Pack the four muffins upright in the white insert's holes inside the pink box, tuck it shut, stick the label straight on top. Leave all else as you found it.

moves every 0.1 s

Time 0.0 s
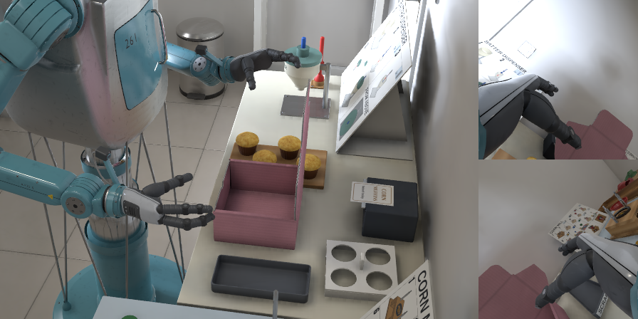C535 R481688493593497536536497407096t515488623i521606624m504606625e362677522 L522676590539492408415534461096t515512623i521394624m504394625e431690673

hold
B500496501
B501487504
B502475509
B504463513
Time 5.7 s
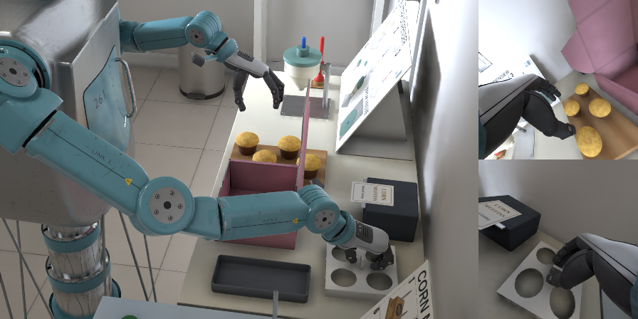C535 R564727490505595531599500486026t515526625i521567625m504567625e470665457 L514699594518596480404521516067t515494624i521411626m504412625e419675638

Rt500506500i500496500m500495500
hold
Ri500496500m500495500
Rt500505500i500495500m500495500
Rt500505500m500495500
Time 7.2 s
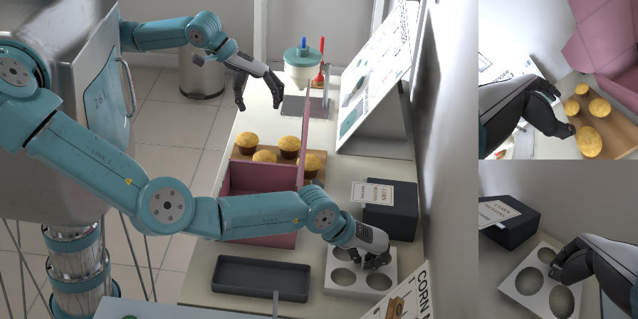C535 R563727490505595531599500486002t515536624i521553625m504553625e470665457 L514699594517596480404521516067t515494624i521411626m504412625e419675638

R500489497t500504499
R498484487
R495482474t500505499e493497471
R487483466
R476482466
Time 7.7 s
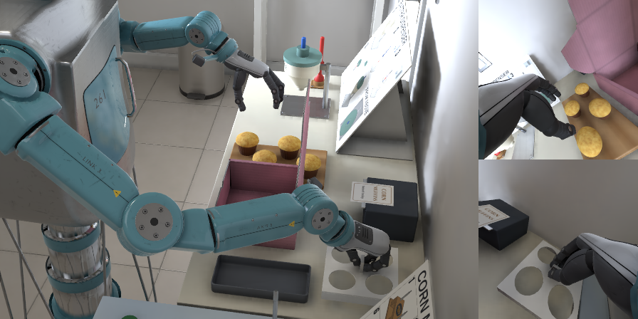C535 R560718479505595530599499486003t515535624i521553625m504553625e466665445 L514699594518596479404521516067t515494624i521411626m504412625e419675638

R463484472 L500500500
R455484479t500507498i499496499
R449486488m500497499
R447486497t500508498
R447487505i500495498
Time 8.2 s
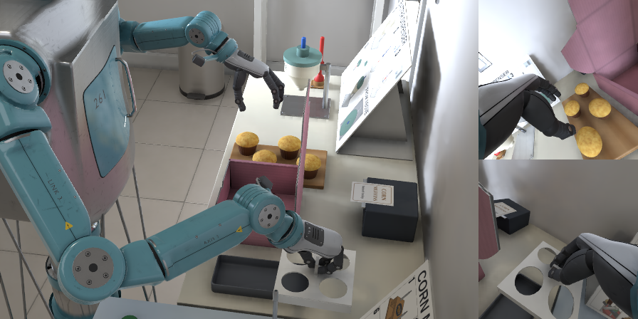C535 R535710472505595530599499486002t515536624i521553625m504553625e447668424 L514699594517596479404521516067t515494624i521411626m504412625e419675638

R447487509500501501500
R447488512e471499481
R448488513501501501500
R451487518501501501500
R455487526
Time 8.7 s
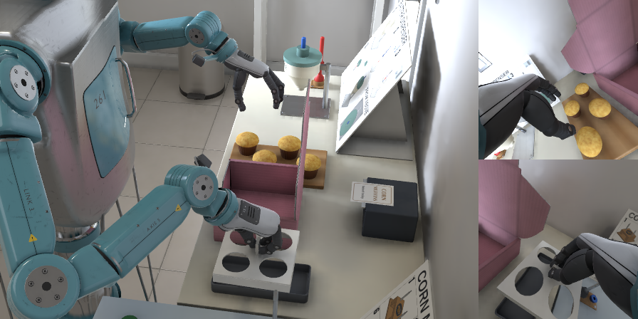C535 R508704479505595531599500484002t515536625i521553625m504553626e432669416 L514699594518596479404521516067t515494624i521411626m504412625e419675638

R467489537
R485491547500501500500
R500494553t500506498i499496499
R509496554t500505498i499497499e534518546
R513498554e534512547
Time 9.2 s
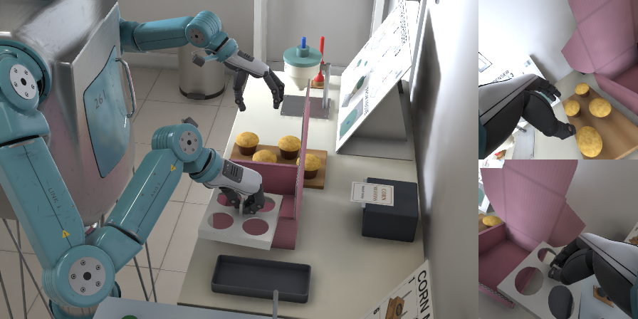C535 R505700504506595530598500483002t515536624i521553625m504552625e439679431 L514699594517596480404521516067t515494624i521411626m504412625e419676638

R514500554t500506498
R514501554t500505499i500497499
R514502553t500506499
R512502548t500507498i500496498
R510502539t500508497i500495498e514497533
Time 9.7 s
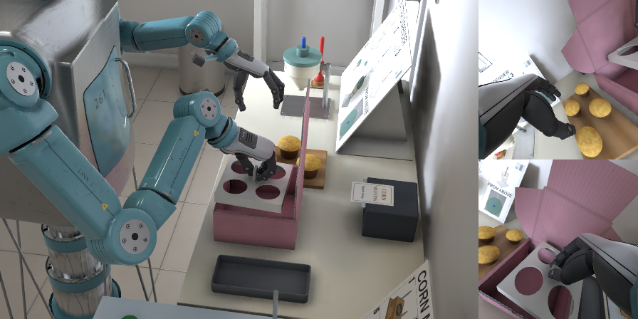C535 R511701531505595530598500483002t515536624i521553625m504552625e452682457 L514699594517596480404521516067t515494624i521411626m504412625e419676638

R506501525
R503500510
Rt500506499i500496499
R500500500t500505499i500497499
hold
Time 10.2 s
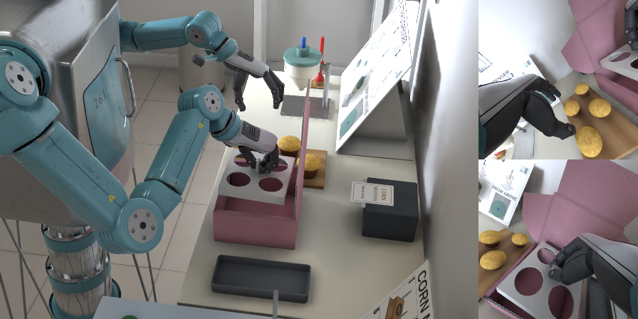C535 R513701535506595530598500483002t515535624i521553625m504552625e455681462 L514699594518596480404521516067t515494624i521411626m504412625e419675638

R500501500500499500500
R504504500499498498500
R508509499497496495500
R507520499
R503531499499499498500
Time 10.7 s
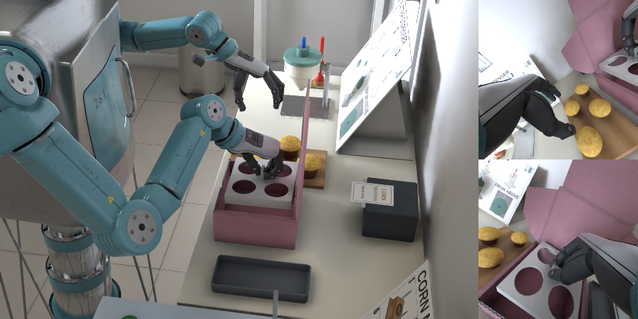C535 R515707535509596528599495487002t515535624i521553625m504552625e454681461 L514699594517596480404521516067t515494624i521411626m504412625e419675638

R500538500
R500537500500500499500
R500530500e494504499
R500524500
R501518500
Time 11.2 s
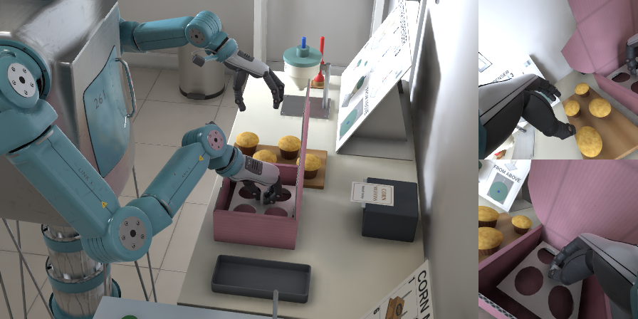C535 R515723535510596528599494487002t515535624i521553625m504552625e449684461 L514699594517596480404521516067t515494624i521411626m504412625e419675638

R499515500
R499508500
hold
hold
Rt500504499i500498499m500498499
Rt500501500i500499500m500499500
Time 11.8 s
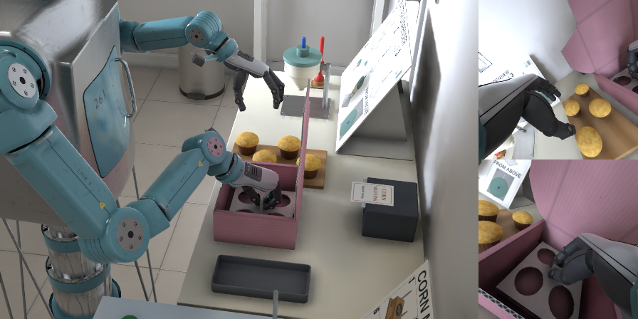C535 R515726535510596528599494487003t515535624i521553625m504552625e448685461 L514699594518596480404521516067t515494624i521411626m504412625e419675638

Rt500499500i500501500m500501500
Rt500499500i500501500m500502500
Rt500498500i500502500m500502500
Rt500497500i500503500m500503500
Rt500495500i500507500m500507500
Rt500492500i500511500m500512500
Rt500495500
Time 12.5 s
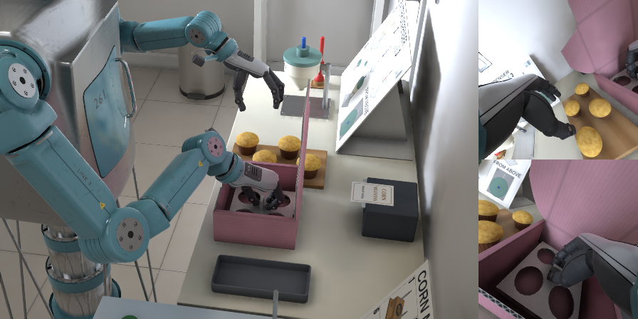C535 R515726535510596528599494487016t515529625i521561625m504560625e448685461 L514699594518596480404521516067t515494624i521411626m504412625e419675638

hold
hold
hold
R500499500 L502500499
R500490500 L510502492500499500500
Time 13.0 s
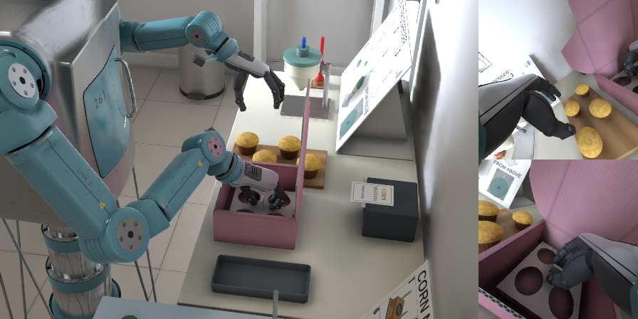C535 R515726535510596528599494487025t515526625i521567625m504567626e448685461 L515699593518596480404521516067t515494624i521411626m504412625e419676638

R501479500 L518503485499497501500
R501472499 L520503483497491502500
R500470496 L519502485496485503500
R497471484500498500500e506493481 L517501486496483503500
R494474471500495499500 L517501486495482503500
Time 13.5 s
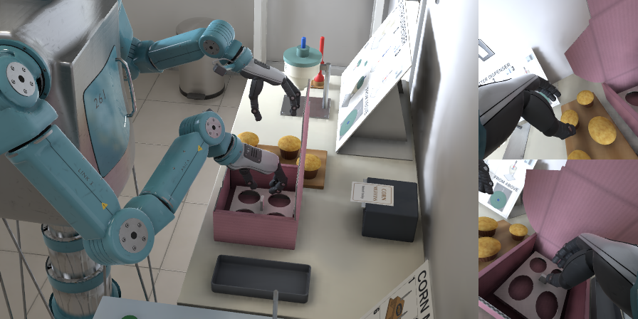C535 R514711531509596528599493489025t515526625i521567625m504567626e451683458 L524701585518596478402517494067t515494624i521411626m504412625e430685626

R494481464500489498500 L518501485495482503500
R494487464500484498500 L518501485495482503500
R494490464500481497500 L517500486496482503500
R493491462500481497500 L516501487496482503500
R492492460501481497500 L516502487495482504500
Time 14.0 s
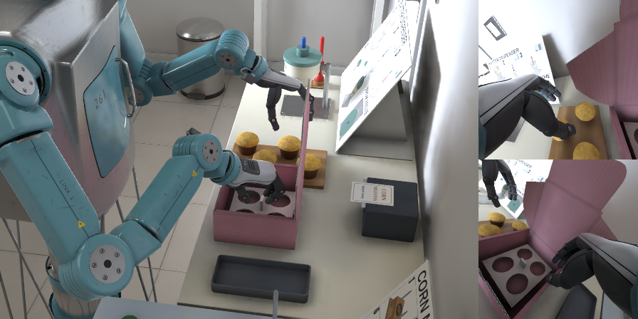C535 R510705511506595530598488518025t515526625i521567625m504567626e447675433 L534701578520595475408509461067t515494624i521411626m504412625e440691607

R493492459501481497500e486466448 L515503487495482504500e520502473
R493492458501480497500 L514504488495482503500e519498482
R492492457500480497500 L513506490496483503500e518497489
R492493456500481497500 L511511492497488502500e514496497
R492494456501481497500 L509514493498493501500e510497503
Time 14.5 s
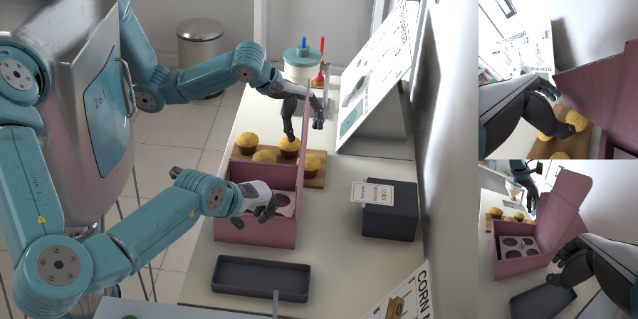C535 R506701489501595532584482551025t515526625i521567625m504567626e438655409 L540705572522594474422500437067t515494624i521411626m504412625e450691598

R493493457501481497500 L505511496e505498504
R493492458500482497500 L502504499500499500500
R493491458500482497500
R492491458501483498500
R492491463501489499500
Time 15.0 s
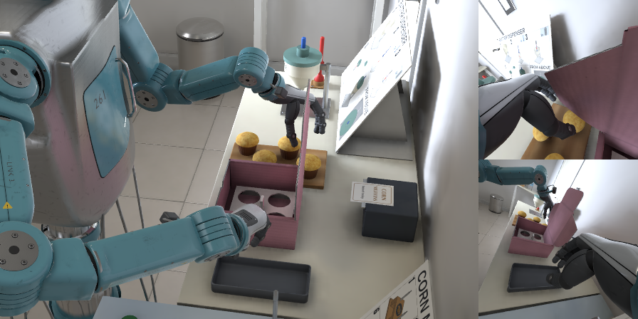C535 R502696466496595532564478573025t515526625i521567625m504567626e430642400 L541707572522594474423500436067t515494624i521411626m504412625e451690599

R493492470501495499500
R496495483
hold
R500500500
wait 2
Li500499500m500501500
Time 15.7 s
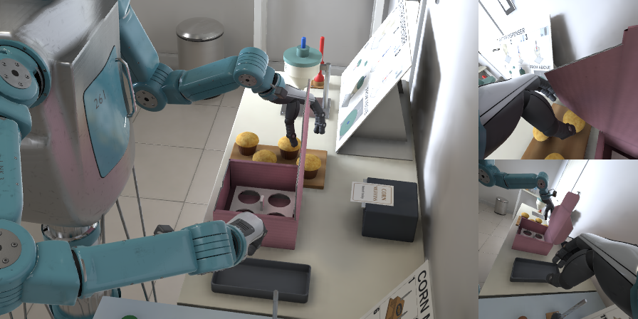C535 R501695460496594533563477575025t515526625i521567625m504567626e426640398 L541707572522594474423500436067t515494624i521411626m504412625e451690599

Lt500505501i499495500m500513496
Lt500511501i496489500m501534480
Lt500515499i495486498m501540462
Lt500513498i495489498m501529459
hold
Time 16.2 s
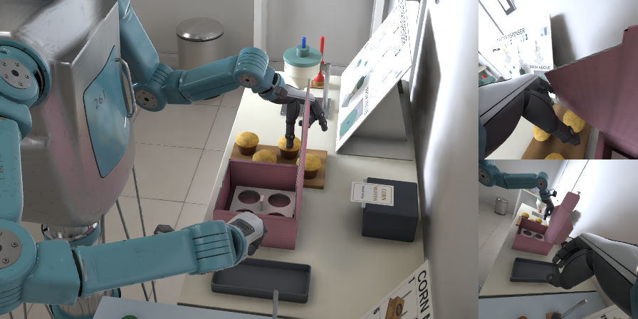C535 R501695460496594533563477575025t515526625i521567625m504567626e426640398 L541707572522594474423500436070t515510624i516396624m505455585e451690599

Li499497499
Lm501501494
Lm501500495
L500504499t500495502i500510502
L501509499t500489502i500516502m500500498
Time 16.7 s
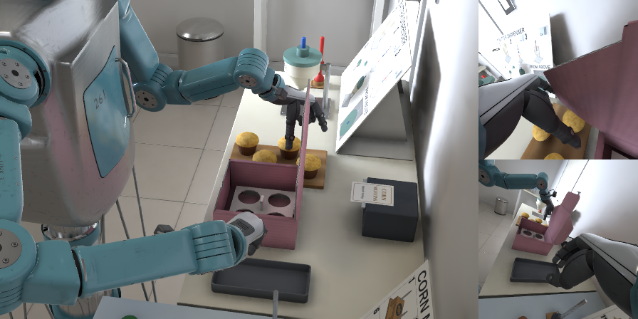C535 R501695460496594533563477575025t515526625i521567625m504567626e426640398 L541708571522594474423500436067t515510624i515400625m506456575e451690599

L502513498t500489501
L502514498t500488500i500505500
L502515498t500499500
L501516499t500490501i500512500m500500499
L501516499t500498500i500502500m500500501
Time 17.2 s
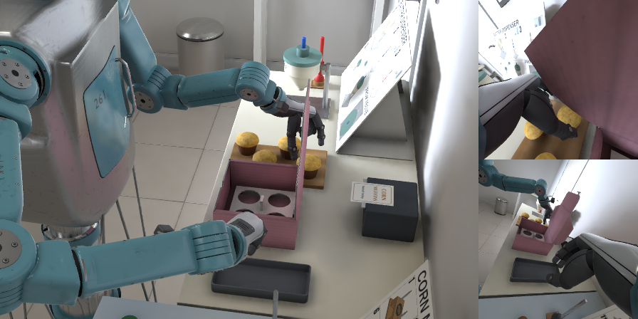C535 R501695460496594533563477575025t515526625i521567625m504567626e426640398 L542716571522594474423500436046t515496625i515415626m506456574e449691599

L502516498t500490500i500508500m500500499e499500503
L502515498t500501499i500495500m500500501e501498506
L501513498e501499504
L501511499e500500502
L501512498e501499503
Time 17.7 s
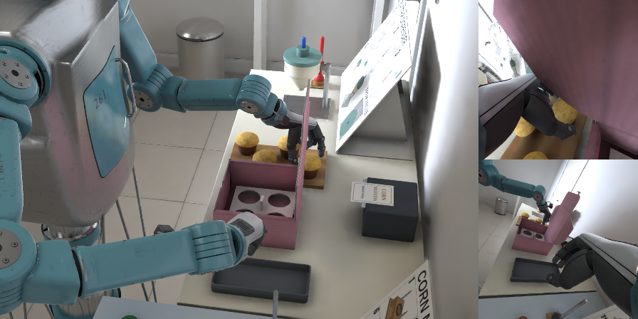C535 R501695460496594533563477575025t515526625i521567625m504567626e426640398 L543723570522594474423500436046t515495624i515411626m506456575e449691600

L501509499e502499504
hold
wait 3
Lt500495500i500503500
hold
Lt500495500i500503500
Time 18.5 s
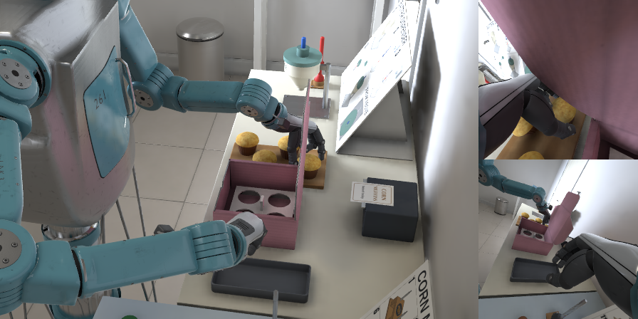C535 R501695460496594533563477575025t515526625i521567625m504567626e426640398 L543725570522594474423500436043t515493624i515413626m506456575e449691601

Lt500496500i500503500
Lt500496500i500503500
Lt500496500i500503500
Lt500496500i500504500
hold
Lt500499500i500501500m500500499
Lt500496500i500504500m500500497
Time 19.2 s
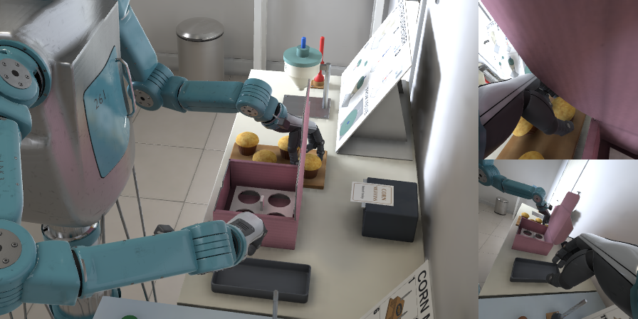C535 R501695460496594533563477575025t515526625i521567625m504567626e426640398 L543725570522594474423500436036t515488624i515417626m506456574e449691601

L498495501
L494487504t500495500i500505500m500500497
L485477506t501495500m500500497
L474470506m500500497
L465467499500499500500t501494499i501505499m500500497
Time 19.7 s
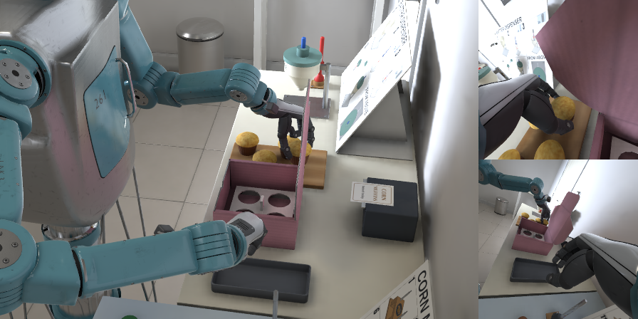C535 R501695460496594533563477575025t515526625i521567625m504567626e426640398 L535714572523594474424500436034t515486625i515419626m506456569e446691604

L462467489m500500497
L464471476e491503489
L468475466500499501500e498503480
L475480457e504503469
L482486451500499500500e507503462
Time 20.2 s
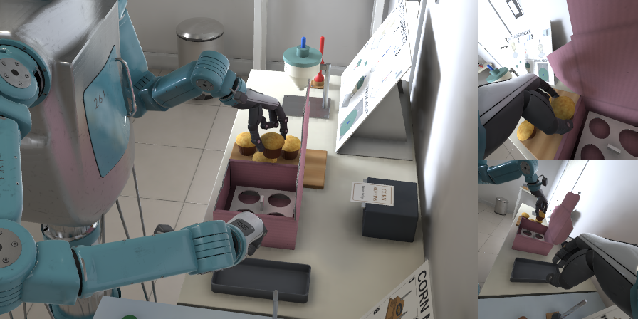C535 R501695460496594533563477575025t515526625i521567625m504567626e426640398 L519701556523594474425500434032t515485624i516419625m506456567e442693596

L489493447500499500500e509500460
L495500446e510497459
L502508448500499501500t500495500i500506500e514494467
L508517451e523492480
L510524462e522492491
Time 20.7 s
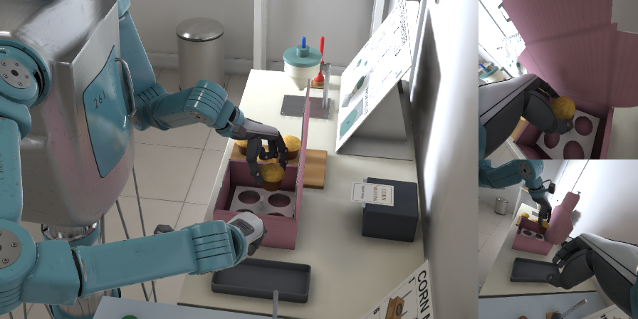C535 R501695460496594533563477575025t515526625i521567625m504567626e426640398 L519705529523594475426500433032t515485624i516420625m506456567e449691579

L510527477e511496496
L507520489e502499498
L502510496
hold
hold
hold
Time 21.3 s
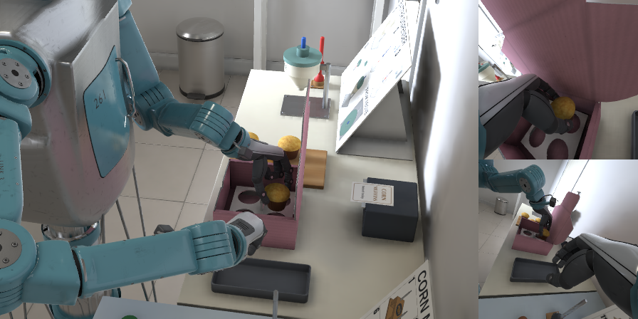C535 R501695460496594533563477575025t515526625i521567625m504567626e426640398 L521712525523594475426500433031t515485624i516421625m506456567e452690577

hold
L501511500
L501523500
L500528500
L500526500
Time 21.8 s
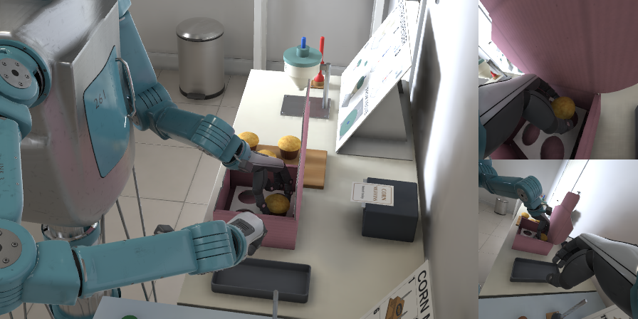C535 R501695460496594533563477575025t515526625i521567625m504567626e426640398 L521721525522594475426500433031t515484624i516421625m506456567e450691578

L500522500
L500518501t500494500
L500510501
hold
L500500500
